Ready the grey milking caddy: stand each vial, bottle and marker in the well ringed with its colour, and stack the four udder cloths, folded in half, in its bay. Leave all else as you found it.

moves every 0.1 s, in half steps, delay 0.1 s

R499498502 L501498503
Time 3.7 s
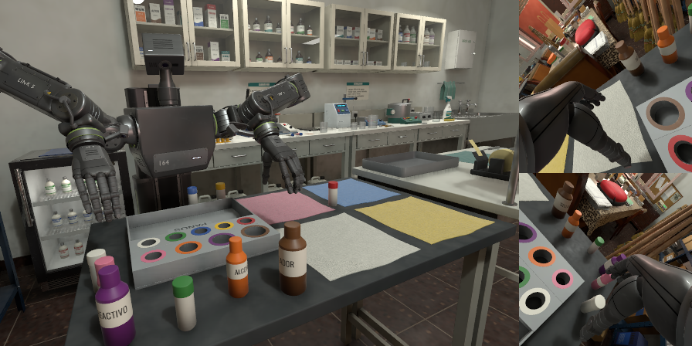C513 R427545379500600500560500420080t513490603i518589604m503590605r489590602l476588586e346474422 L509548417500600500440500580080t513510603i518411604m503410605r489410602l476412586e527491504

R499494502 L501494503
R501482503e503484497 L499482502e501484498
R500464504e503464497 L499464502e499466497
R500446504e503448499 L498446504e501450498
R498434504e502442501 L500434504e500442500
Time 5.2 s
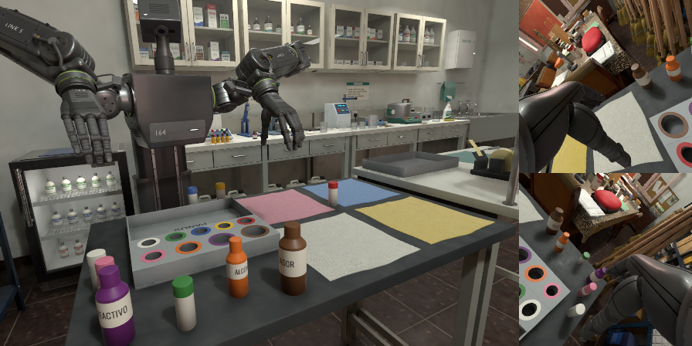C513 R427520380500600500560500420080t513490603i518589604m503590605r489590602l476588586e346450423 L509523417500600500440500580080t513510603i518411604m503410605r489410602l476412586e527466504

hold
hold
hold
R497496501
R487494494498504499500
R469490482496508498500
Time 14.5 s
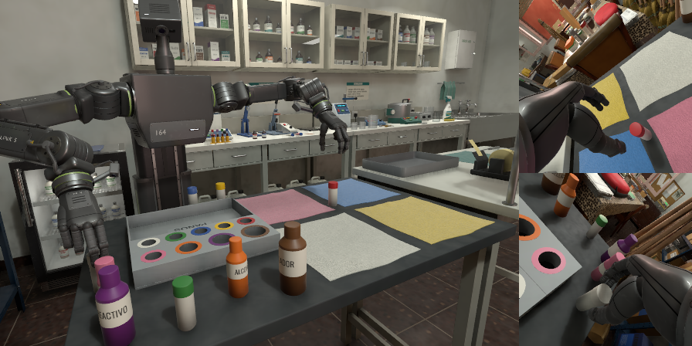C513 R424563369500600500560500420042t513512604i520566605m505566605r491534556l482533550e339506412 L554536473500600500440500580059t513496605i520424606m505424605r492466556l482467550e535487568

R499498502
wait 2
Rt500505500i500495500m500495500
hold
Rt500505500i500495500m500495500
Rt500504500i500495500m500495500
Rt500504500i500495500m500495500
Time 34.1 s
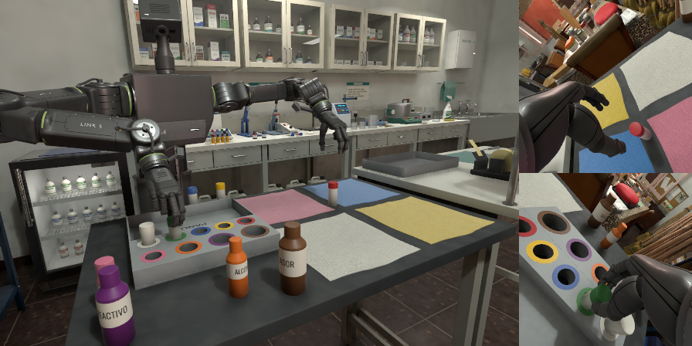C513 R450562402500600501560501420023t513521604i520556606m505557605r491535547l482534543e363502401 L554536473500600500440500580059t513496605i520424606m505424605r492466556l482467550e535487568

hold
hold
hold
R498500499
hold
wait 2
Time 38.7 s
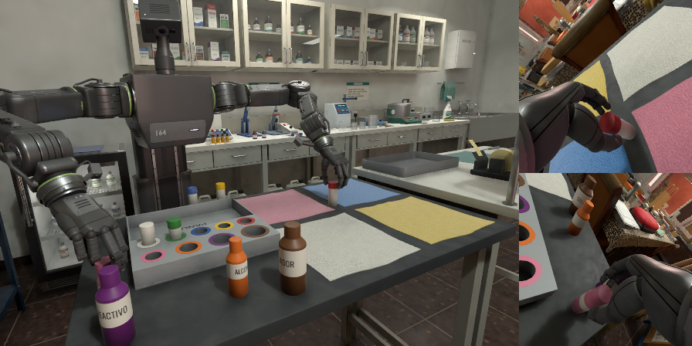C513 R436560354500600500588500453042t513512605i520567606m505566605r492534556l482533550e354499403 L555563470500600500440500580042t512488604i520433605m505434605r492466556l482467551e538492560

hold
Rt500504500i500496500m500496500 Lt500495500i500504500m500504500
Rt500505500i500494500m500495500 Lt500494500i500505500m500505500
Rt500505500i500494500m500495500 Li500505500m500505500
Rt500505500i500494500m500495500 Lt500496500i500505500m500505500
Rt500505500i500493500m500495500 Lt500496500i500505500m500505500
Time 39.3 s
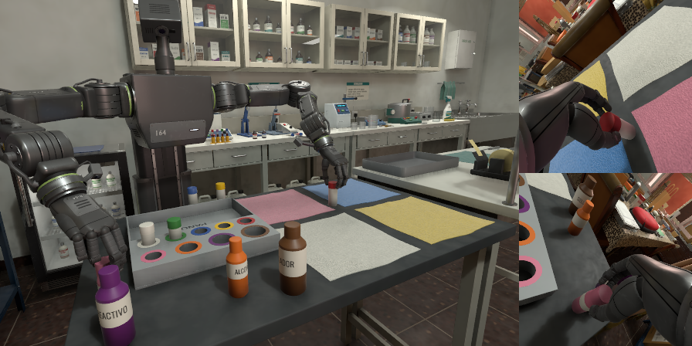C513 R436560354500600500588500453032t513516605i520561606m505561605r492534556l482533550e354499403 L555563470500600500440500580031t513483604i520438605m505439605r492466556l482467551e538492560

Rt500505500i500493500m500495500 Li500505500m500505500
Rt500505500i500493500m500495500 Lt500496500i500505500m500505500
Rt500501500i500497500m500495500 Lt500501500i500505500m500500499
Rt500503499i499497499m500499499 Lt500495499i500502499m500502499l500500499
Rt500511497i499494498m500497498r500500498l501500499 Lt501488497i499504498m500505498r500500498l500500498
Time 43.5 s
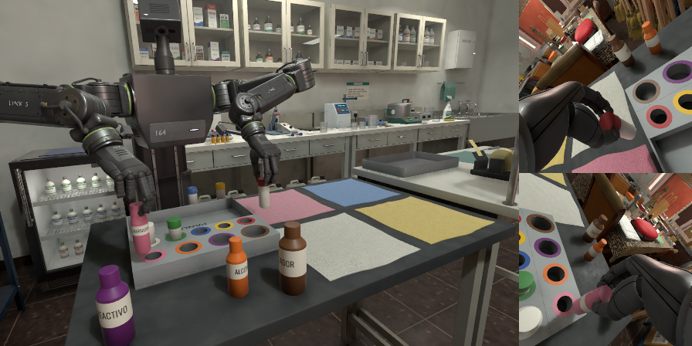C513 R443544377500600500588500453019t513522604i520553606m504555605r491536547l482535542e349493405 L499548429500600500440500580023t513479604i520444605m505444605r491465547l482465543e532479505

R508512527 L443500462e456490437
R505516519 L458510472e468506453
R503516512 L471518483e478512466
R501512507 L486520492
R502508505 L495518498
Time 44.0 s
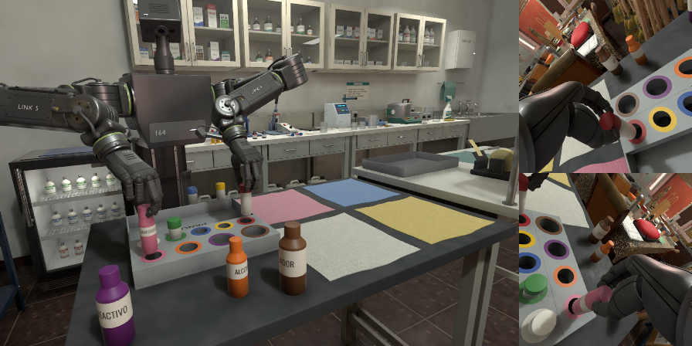C513 R444548381500600500588500453019t513522604i520553606m504555605r491536547l482535542e350494405 L488550422500600500440500580023t513479604i520444605m505444605r491465547l482465543e524477492

hold
R501500503
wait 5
L502500505
Lt500483495i498509497m500509497r500499500
hold
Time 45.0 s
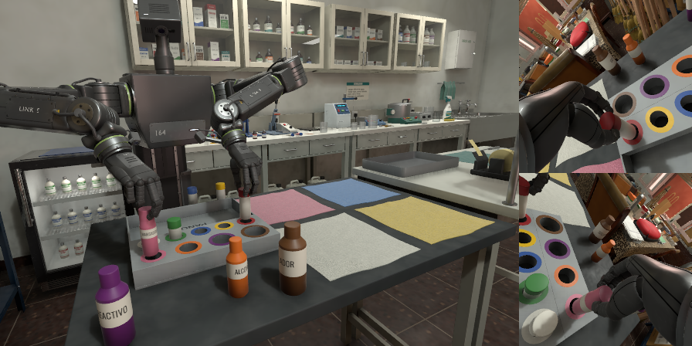C513 R444548381500600500588500453019t513522604i520553606m504555605r491536547l482535542e350494405 L488552422500600500440500580023t513479604i520444605m505444605r491465547l482465543e523479491

hold
hold
R503498503 L499498502
R503500503 L497500501499500497500
R505502504502500501500 L496502500498500495500
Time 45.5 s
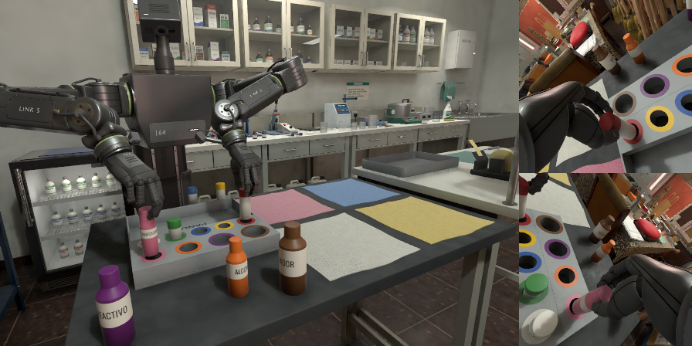C513 R444548381500600500588500453019t513522604i520553606m504555605r491536547l482535542e350494405 L488552422500600500440500580023t512480604i519445605m505444605r491464547l482465543e524479491

R505502502503500499500 L496502500497500492500e485492485
R504504502 L497504501e484486486
R501506503 L499508502e487484490
R500510504 L499512502e491492491
R500512504 L499512502
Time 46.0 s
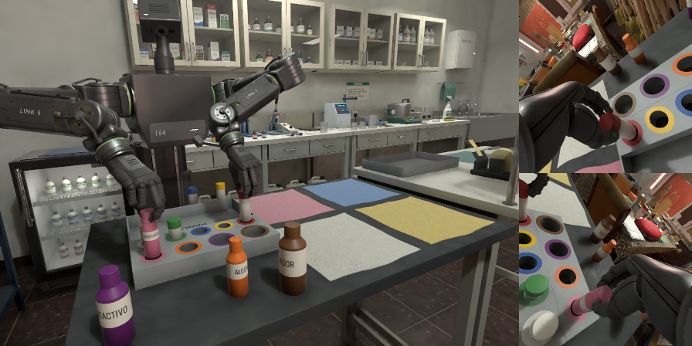C513 R445550381501600501588500453019t513522604i520553606m504555605r491536547l482535542e351495404 L488553421504600499440503580023t512480604i519445605m505444605r491464547l482465543e521477489

R501512503 L501512503
R501512503 L501512503
R501512503 L501514503
R500512504t501518495m501492497 L500514504
R500512504 L500514504
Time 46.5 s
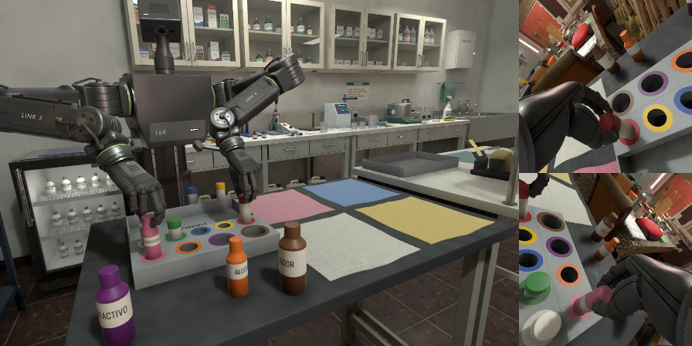C513 R445553381501600501588500453019t513522604i520553606m504555605r491536547l482535542e351496404 L488556421504600499440503580023t512480604i519445605m505444605r491464547l482465543e521478488

R501512503 L500512504
R501512503 L499512502
R501514503 L499512502
R499514502 L499514502
R499514502 L501514503
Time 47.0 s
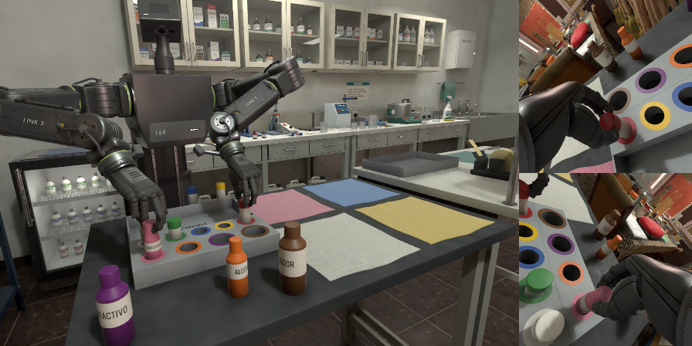C513 R445556381501600501588500453020t512521605i520553606m506555605r491536547l482535542e351497404 L488559421504600499440503580023t512480604i519445605m505444605r491464547l482465543e520480487

R499512502 L501514503
R500512504 L501512503
R500510504 L501510503
hold
hold
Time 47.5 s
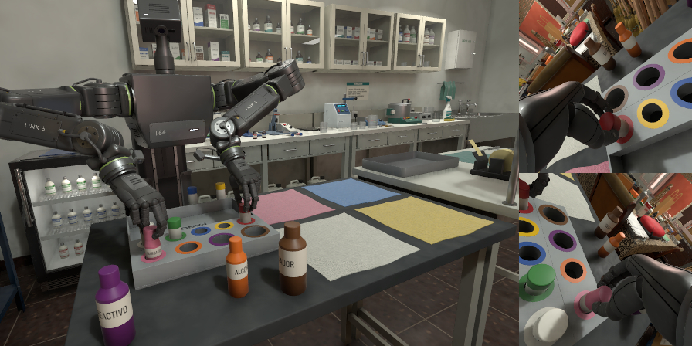C513 R445559381501600501588500453020t512521605i520553606m506555605r491536547l482535542e352498404 L488562421504600499440503580023t512480604i519445605m505444605r491464547l482465543e520482487

Lt502483495i499508498m500509496
hold
hold
Rt501510498i499495499m500496499 Lt501491498i499504499m500505498
Rt499500500i500499500m500499500 Lt499500500i500501500m500500501
Rt500499500i500501500m500501500 Lt500501500i500499500m500499500
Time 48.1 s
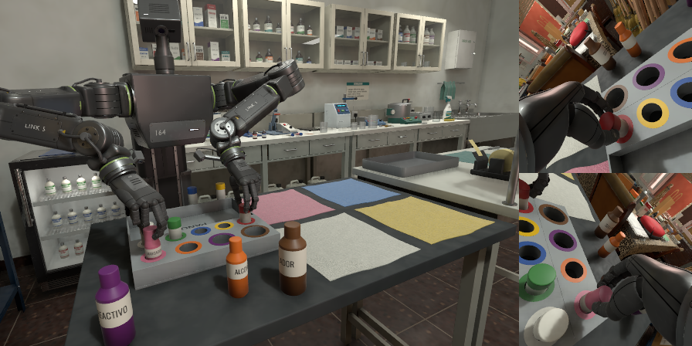C513 R445559381501600501588500453020t512521605i520553606m506555605r491536547l482535542e352498404 L488562421504600499440503580023t512480604i519444605m505444605r491464547l482465543e520482487

Rt500499500i500502500m500502500 Lt500501500i500498500m500498500
Rt500499500m500502500 Lt500501500i500498500m500498500
Rt500498500i500503500m500503500 Lt500502500i500497500m500497500
Rt501492500i500510500m500508500r500500502l500499503 Lt500507500i500492500m500492500r500501503l500501503
Rt501494500m500507500r500499503 Lt500506500
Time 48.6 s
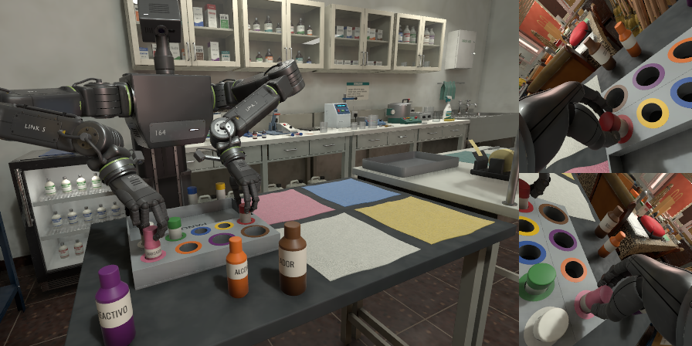C513 R445559381501600501588500453026t512518605i520556606m506558605r491536547l482535542e352498404 L488562421504600499440503580029t512482604i520441605m505441605r491464547l482465543e520483487

Rt501497500r500498504l500499505 Li500494500r500501506l501502505
Rr500499505l500499503 Lr500501504l500500503
Rr500500503 Lr500500503l500500502
Rr500501503l501500501 Lr500500502l500500501
Rr500500502l501500501
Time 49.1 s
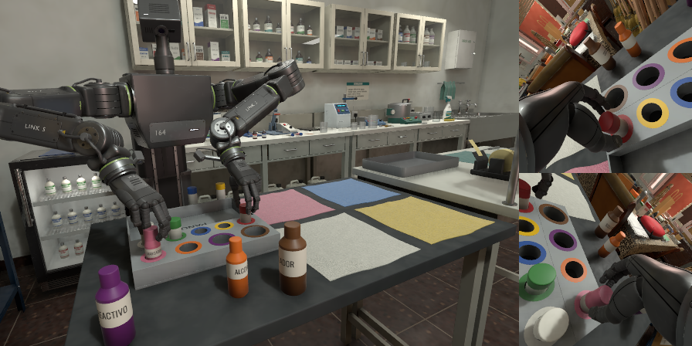C513 R445559381501600501588500453039t513513605i520565606m506565606r491534553l481533548e352498404 L488562421504600499440503580042t512488604i520434605m505434605r491466553l481466548e520483487

Rl501500501 Ll500500501
Rl500500501 Lr500500501
Rl500500501
Rr500500501l500500501 Lr500501501l501500501
hold
R501494503 L498494504
R501486503 L498484504l500501500
R501474503 L501470503e498478504
R499460502 L501456503l500501500e500468509
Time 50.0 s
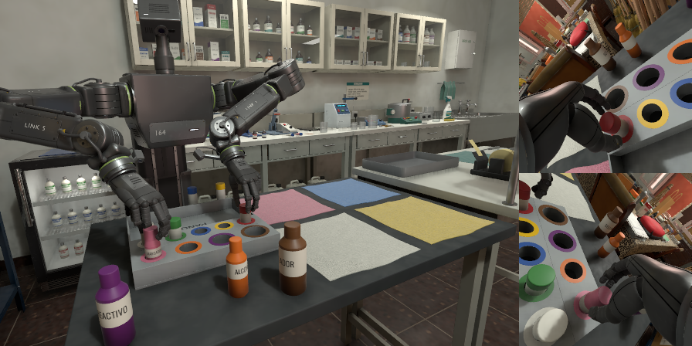C513 R445558381501600501588500453039t513514605i520565606m506565606r492534556l482533550e352498404 L487561421504600499440503580042t512488604i520433605m505433605r491467556l482467550e520482487

R504448502e501478498 L504442506e502460514
R509438500500502500500e508474497 L507430514e508454526
R529440493500506500500 L521428531500498500500
R554452482499510502500 L539438555500496500500
R576470472499514502500 L556454577500492500500
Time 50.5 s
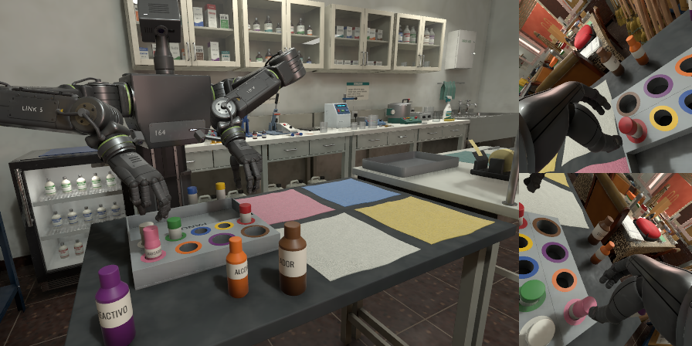C513 R448547380501600501587500451039t513514605i520565606m506565606r492534556l482533550e352494404 L489548424504600498439504580042t512488604i520433605m505433605r491467556l482467550e522474491

R591484468499516502500 L567468591502490501500e550476594
R596492466498516499500 L571476597501488503500e549482602
R596496466498516499500 L570480599502488501500e544488607
R594498465498516499500 L567480600502488501500e541494614
R594500465498518499500 L567480600502488501500e534500620
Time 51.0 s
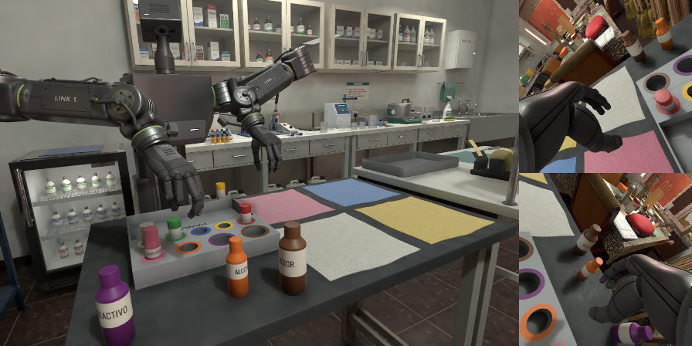C513 R466544373500600502581501442039t513514605i520565606m506565606r492534556l482533550e371493399 L503542442503600498434503575042t512488604i520433605m505433605r491467556l482467550e532469511

R592504464496518500500 L570480599502488501500e530506629
R592510464496518500500 L570480599502488501500e523516635
R579522469496514500500 L570482599502488501500e515524640
R555540479 L570480599502488501500e505534642
R531550490 L568480598502488501500e496548643
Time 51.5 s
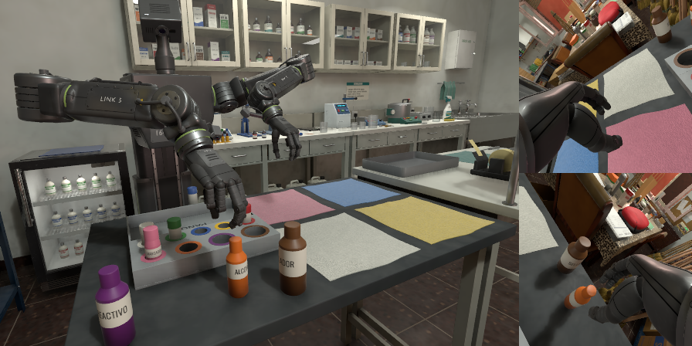C513 R485547365499600501574502433039t513514605i520565606m506565606r492534556l482533550e393494399 L518538462502600499428502569042t512488604i520433605m505433605r491467556l482467550e538470538

R511552494 L566480599502486501500e486562640
R501544498499502497500 L566480599502486501500e475576635
R497534501 L566482597501488503500e464592631
R497520501 L568482598501488503500
L570482599502488501500
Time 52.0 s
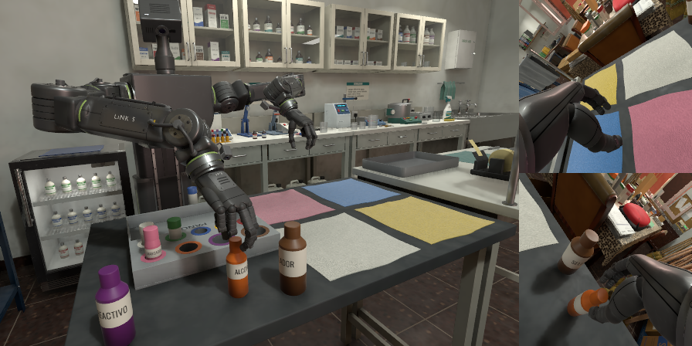C513 R488556364500600500573501432039t513514605i520565606m506565606r492534556l482533550e399499401 L532534482501600499422501563042t512488604i520433605m505433605r491467556l482467550e535484569

R497504501 L565482595502488501500e446572588
L559484585503488499500e449546571
L549486572503490499500e456522555
L540488559503492499500e465512539
L531490544503494499500e476506524
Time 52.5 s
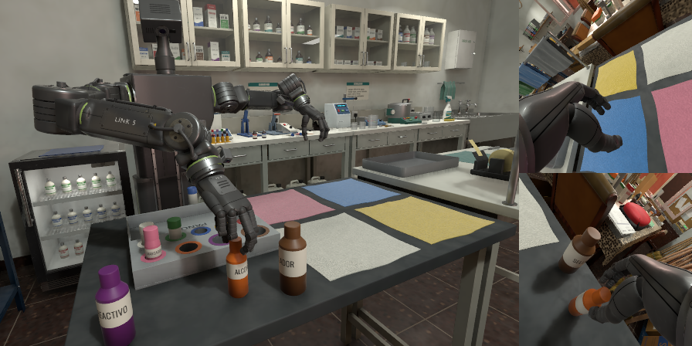C513 R488557364500600500573500432039t513514605i520565606m506565606r492534556l482533550e399500401 L545530500500600499418500557042t512488604i520433605m505433605r491467556l482467550e523499588

L521492531e484500517
L513494521
L504496511500498500500
hold
hold
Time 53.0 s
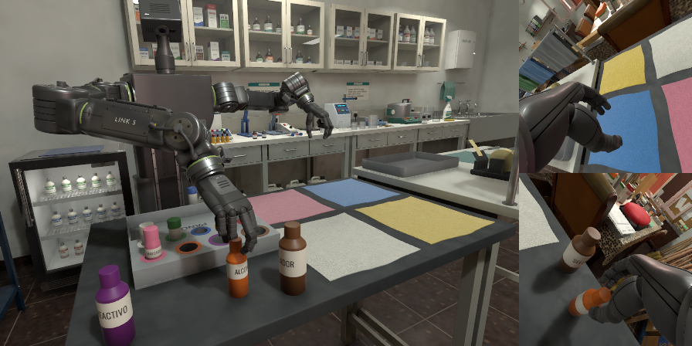C513 R488557364500600500573500432039t513514605i520565606m506565606r492534556l482533550e399499401 L549529505500600500416500555042t512488604i520433605m505433605r491467556l482467550e519500592

L497498501
hold
R496498498 L496498500
R495498498
L495498498
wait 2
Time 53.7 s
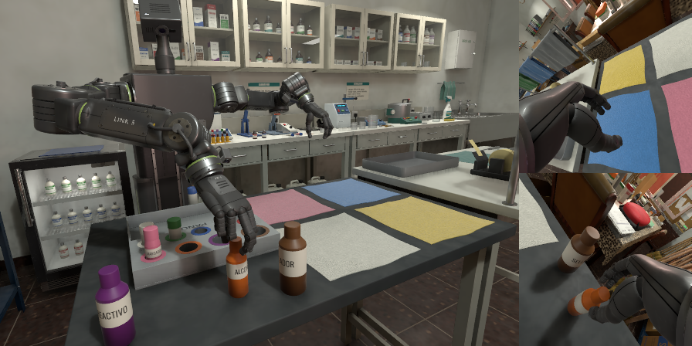C513 R488557364500600500573500432039t513514605i520565606m506565606r492534556l482533550e399499401 L549529505500600500416500554042t512488604i520433605m505433605r491467556l482467550e519500592

L497498501
hold
Rt500503500i500495500m500497500
Rt500506500i500493500m500494500
Ri500493500
Rt500505500i500492500m500494500
Rt500505500i500492500m500494500
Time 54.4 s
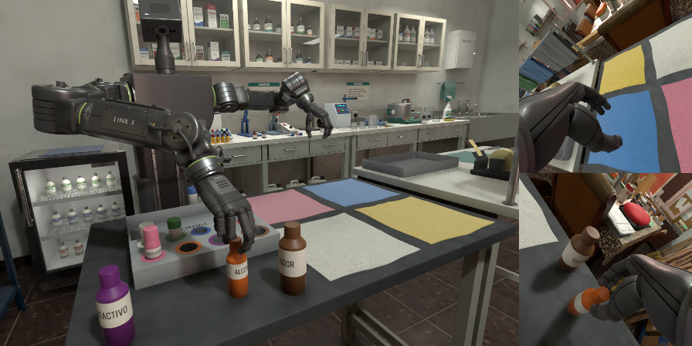C513 R488557364500600500573500432029t513518605i520559606m506560606r492534556l482533550e399499401 L549529505500600500416500554042t512488604i520433605m505433605r491467556l482467550e519500592

Rt500505500i500492500m500494500
Rt500505499i500492499m500494499
Rt500501500i500497499m500494500
Rm500495500
Rt500505499i499495499m500499500
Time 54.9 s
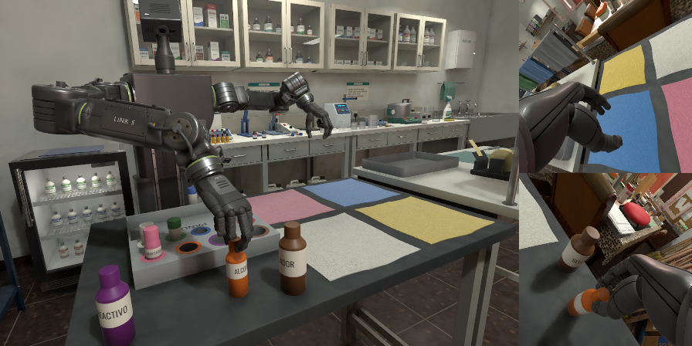C513 R488557364500600500573500432017t513522605i521550606m506552605r492534556l482533550e399499401 L549529505500600500416500554042t512488604i520433605m505433605r491467556l482467550e519500592

Rt501515496i498492498m499497498r500500498l500500499
Rt501520494i498490497m499495496l501500498
Rt502518494m499494496r500500497
Ri498489496m500492497l501500498
Rt503517495r500500498l500500498
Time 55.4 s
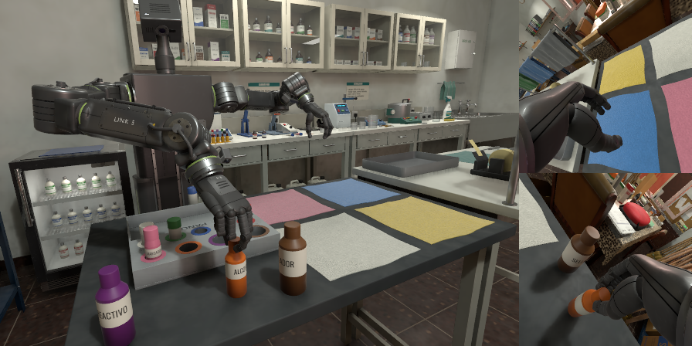C513 R488557364500600500573500432014t512524604i521550606m505551605r492534554l482533548e399499401 L549529505500600500416500554042t512488604i520433605m505433605r491467556l482467550e519500592

Rr500500498
Ri497489496r500500498l500500498
hold
Rr500500498l500501498
hold
hold
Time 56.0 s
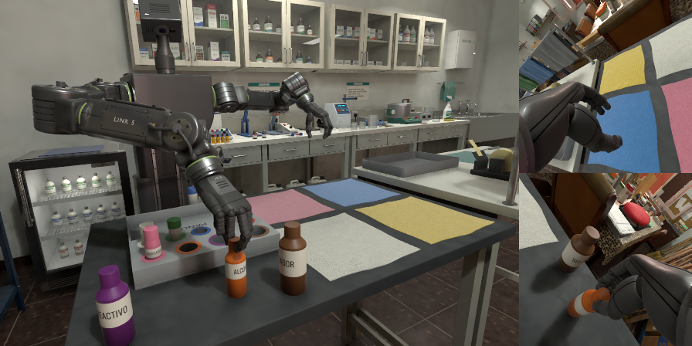C513 R488557364500600500573500432014t512523604i520549606m505550605r492534550l482534544e399499401 L549529505500600500416500554042t512488604i520433605m505433605r491467556l482467550e519500592

R497492501r500501498l500501499
R497486501
R497476501
R497468503
R497458503
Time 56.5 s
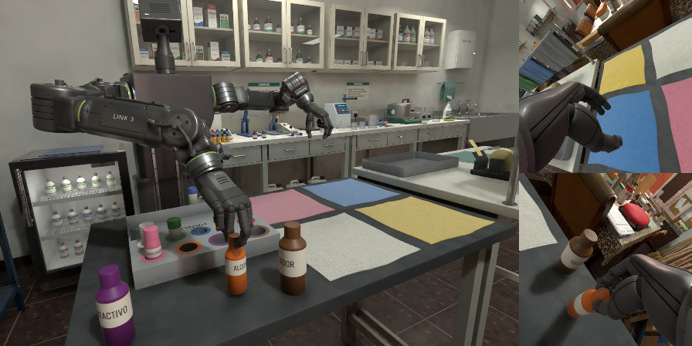C513 R488555364500600500573500432014t512523604i520549606m505550605r492535548l482535543e399499401 L549529505500600500416500554042t512488604i520433605m505433605r491467556l482467550e519500592

R497450503t503520494i498488496m499492496r500501499
R491442505t503522493i498487495m499491496
R484440512t503524492i497485495m500490495
R470452524m500490495e466472494
R458468536i496486494e453474492
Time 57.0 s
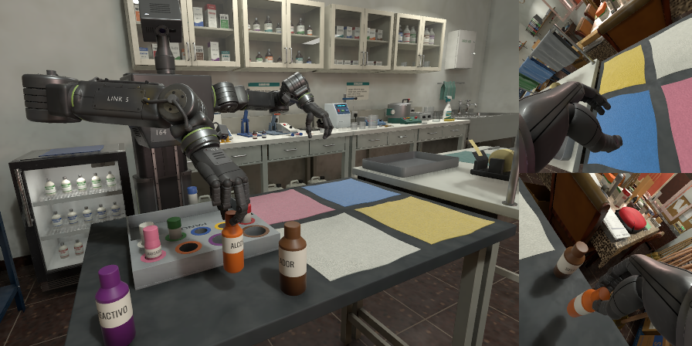C513 R486544365500600500573500432013t512524605i521549606m505550605r492536547l482535543e396494400 L549529505500600500416500554042t512488604i520433605m505433605r491467556l482467550e519500592

R449484545
R446492548
R445496550
R443500549
R443500549 L497498501
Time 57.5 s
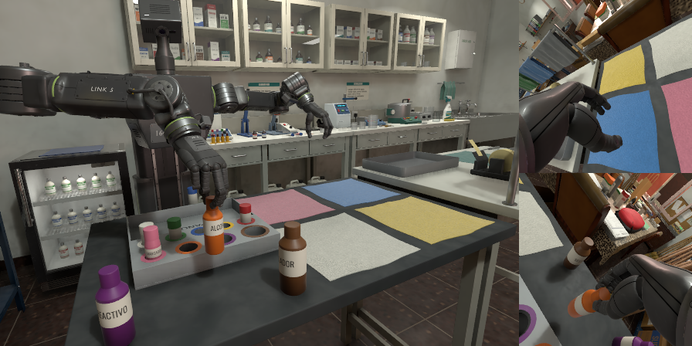C513 R476541374500600500573500432013t512524605i520549606m505550605r492536547l482535543e385491398 L549529505500600500416500554042t512488604i520433605m505433605r491467556l482467550e519501592

R443500549
R443500549
R445500550
R449502545e456496505
R457506538
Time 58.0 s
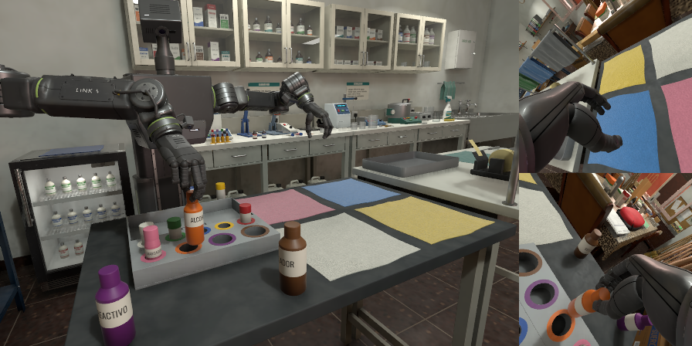C513 R465541384500600500573500432013t512524605i520549606m505550605r492536547l482535543e373491399 L549529505500600500416500554042t512488604i520433605m505433605r491467556l482467550e519500592

R468512527
R479518519
R489520510
R495516507
R497510501
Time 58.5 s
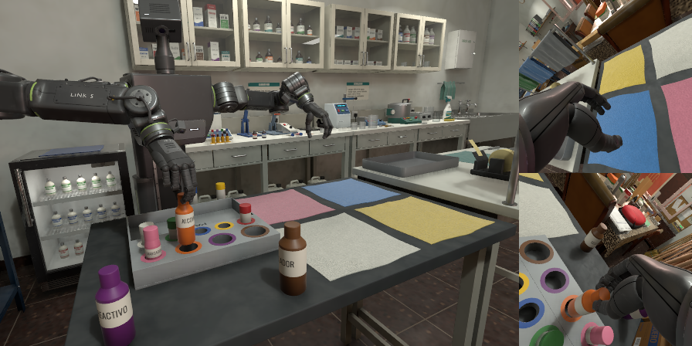C513 R460544389500600500573500432013t512524605i520549606m505550605r492536547l482535543e367491399 L549529505500600500416500554042t512488604i520433605m505433605r491467556l482467550e519500592

hold
R497500501
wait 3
R499500497
R502502496501500498500
R502504496
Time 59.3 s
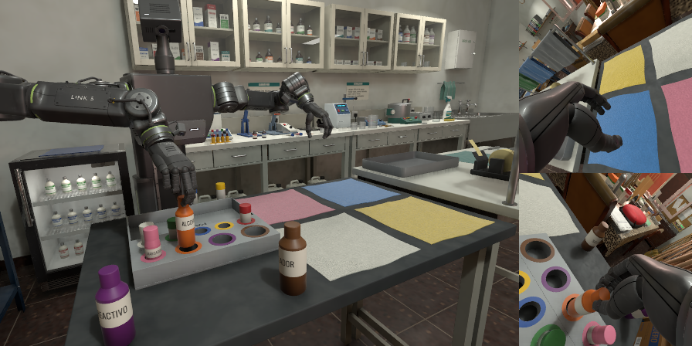C513 R460545389500600500573500432013t512524605i520549606m505550605r492536547l482535543e367492399 L549529505500600500416500554042t512488604i520433605m505433605r491467556l482467550e519500592

R501504498503500499500
R498506499
R498510499
R497512501
R497512501
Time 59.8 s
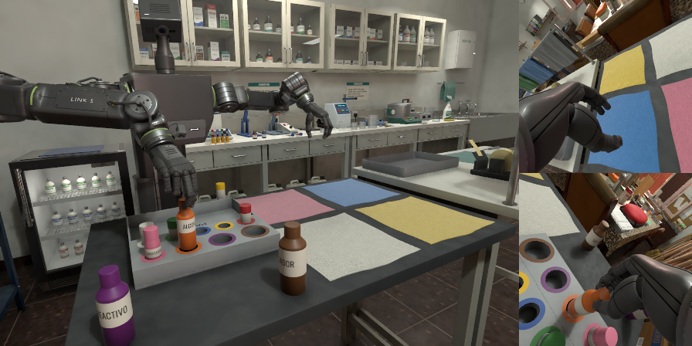C513 R461547388500600502573501432013t512524605i520549606m505550605r492536547l482535543e368493399 L549529505500600500416500554042t512488604i520433605m505433605r491467556l482467550e519500592

R497512501
R497512501
R497512501
R497512501
R497512501
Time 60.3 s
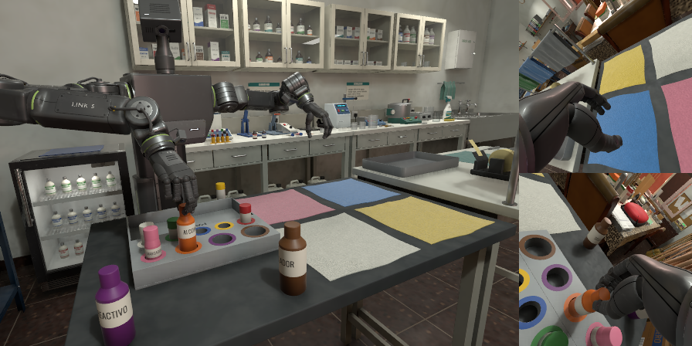C513 R460550388500600502573501432013t512524605i520549606m505550605r492536547l482535543e368494399 L549529505500600500416500554042t512488604i520433605m505433605r491467556l482467550e519500592

R499512502
R499510502
R499510502
R497510501
R497512501
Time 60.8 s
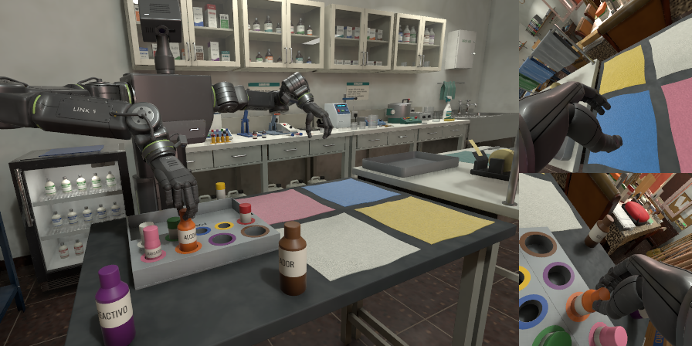C513 R461553388500600502573501432013t512524605i520549606m505550605r492536547l482535543e368496399 L549529505500600500416500554042t512488604i520433605m505433605r491467556l482467550e519500592

R497512501
R497512501
R497512501
R497510501
hold
